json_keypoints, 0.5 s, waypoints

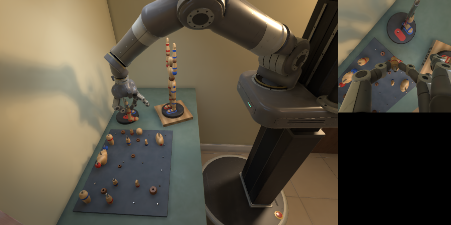R 678 -91 164, 8 -16 -98, -78 -62 3, 16, tips 0 -20 175, 30 99 175, 0 19 178, -30 99 175. Base. Camera 432 596 692, 4 -77 -63, -100 -2 -4
{"arm": {"points": [667.9, -72.6, 282.3, 691.6, -80.0, 163.6, 663.7, -102.3, 164.8], "thumb": [0.0, -20.4, 175.2], "index": [30.3, 99.3, 175.0], "middle": [0.0, 18.7, 177.7], "ring": [-30.3, 99.3, 175.0]}, "base": [0.0, 0.0, 0.000]}

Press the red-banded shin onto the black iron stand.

{"arm": {"points": [728.7, -165.2, 265.1, 743.9, -182.0, 146.8, 724.9, -190.2, 147.3], "thumb": [0.0, 1.6, 165.5], "index": [30.3, 99.1, 175.1], "middle": [0.0, -15.8, 160.8], "ring": [-30.3, 99.1, 175.1]}}
